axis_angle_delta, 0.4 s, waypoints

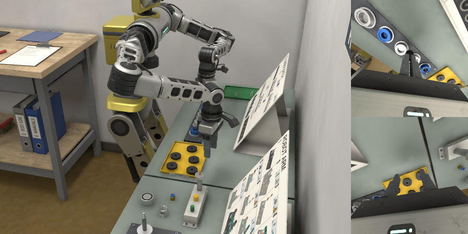R 353 -371 92, 0 0 -100, -23 -97 0, 52. L 290 -39 99, 0 1 -100, 45 -89 -1, 5. Base. Camera 476 -1458 821, -19 85 -48, 98 21 -1

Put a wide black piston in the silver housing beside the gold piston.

right position: 0.0 0.0 0.0
left position: -2.2 -4.3 -2.0; rotation: -0.95 -0.30 0.01 0.3; gripper: 0.0
base: 0.0 0.0 0.0
